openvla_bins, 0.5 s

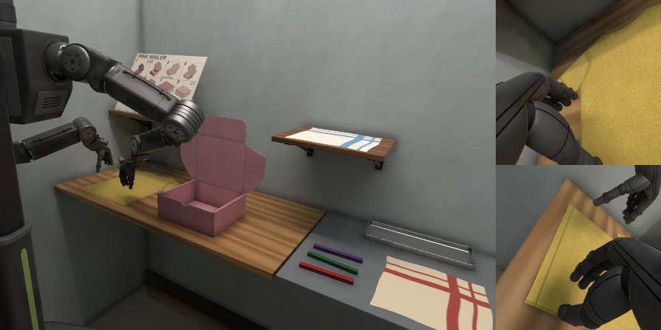R -457 75 1199, -6 95 29, -75 -24 62, 28, tips 13 19 105, 18 60 105, 3 59 106, -10 60 102, -23 62 92. L -599 6 1317, -7 95 29, -11 28 -95, 81, tips 13 10 103, 18 -89 104, 3 -90 105, -11 -90 102, -24 -88 86. Base. Camera 528, 7 -95 -29

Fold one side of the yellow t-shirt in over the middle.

119 134 129 129 116 124 89 128 128 128 128 128 128 128 128 128 128 128 128 128 128 128 128 128 128 128 128 128 255 128 128 128 128 128 128 128 128 128 128 128 128 128 128 128 128 128 128
